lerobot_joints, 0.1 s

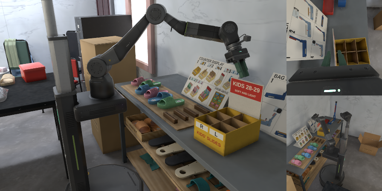R joints 34 57 43 -26 61 57, 612 -547 300, 7 -50 -86, -99 -13 0, 22. Torso joints 525. Base. Camera -251 -1360 621, 37 86 -35, 91 -40 -4
{"j1.pos": 34.1, "j2.pos": 57.4, "j3.pos": 42.9, "j4.pos": -25.9, "j5.pos": 60.8, "j6.pos": 57.3, "grip.pos": 20, "t1.pos": 525.4, "forward.pos": 0.0, "left.pos": 0.0, "turn_left.pos": 0.0}

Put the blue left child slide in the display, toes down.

{"j1.pos": 31.3, "j2.pos": 54.0, "j3.pos": 46.0, "j4.pos": -23.6, "j5.pos": 63.2, "j6.pos": 55.4, "grip.pos": 20, "t1.pos": 525.3, "forward.pos": -0.1, "left.pos": -0.1, "turn_left.pos": 0.0}
